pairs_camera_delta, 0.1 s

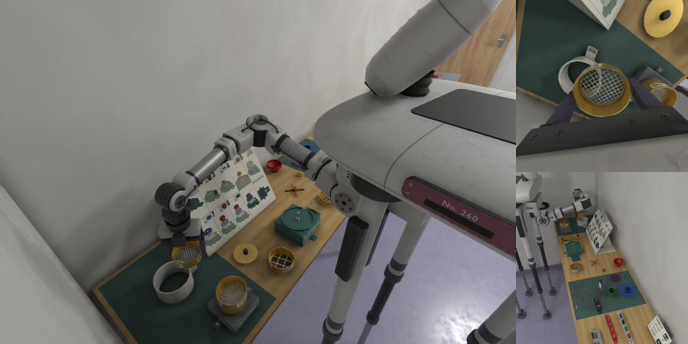R -220 249 799, 3 82 57, 100 -7 5, 91. Base. Camera 814, -4 -82 -57

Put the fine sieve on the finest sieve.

position x=+47 y=+10 z=-27 rotation rx=+0.0 ry=+5.9 rz=+3.5 grip=-10 | base forward=+0 left=+0 turn_left=+0.0
